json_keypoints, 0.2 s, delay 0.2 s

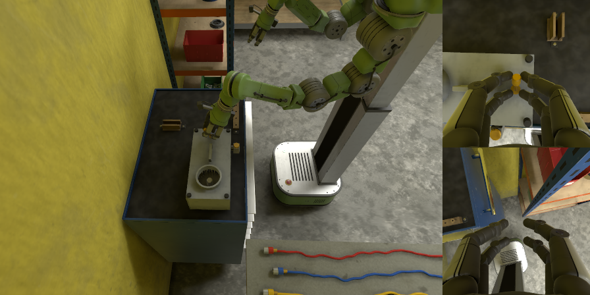R 431 -195 182, 39 -9 -91, -21 -98 1, 24, tips 18 -20 147, 18 20 147, -18 20 146, -18 -20 147. L 626 319 132, 42 3 -91, -1 -100 -4, 11, tips 18 14 146, 18 -13 147, -18 -13 146, -18 13 146. Base. Camera 542 920 926, 4 -55 -83, -100 -2 -3
{"right": {"points": [383.6, -184.5, 291.3, 435.5, -173.9, 181.4, 426.4, -216.9, 181.7], "thumb": [18.2, -20.1, 146.8], "index": [18.4, 19.8, 146.9], "middle": [-18.4, 20.1, 146.5], "ring": [-18.4, -19.7, 146.8]}, "left": {"points": [576.4, 314.9, 241.0, 626.2, 303.3, 131.4, 626.4, 334.1, 132.5], "thumb": [18.4, 13.6, 146.4], "index": [18.4, -13.2, 146.6], "middle": [-18.4, -12.7, 146.3], "ring": [-18.4, 12.8, 146.5]}, "base": [0.0, 0.0, 0.000]}

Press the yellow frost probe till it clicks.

{"right": {"points": [383.3, -184.5, 291.4, 435.1, -174.3, 181.5, 426.1, -216.7, 181.8], "index": [18.4, 19.7, 146.9], "middle": [-18.4, 19.6, 146.7], "ring": [-18.4, -19.6, 146.8]}, "left": {"points": [565.9, 316.0, 244.5, 615.7, 304.4, 134.9, 615.9, 335.4, 136.1], "thumb": [18.4, 13.7, 146.4], "index": [18.4, -13.1, 146.4], "middle": [-18.4, -12.3, 145.5], "ring": [-18.4, 13.2, 146.6]}, "base": [0.0, 0.1, 0.000]}
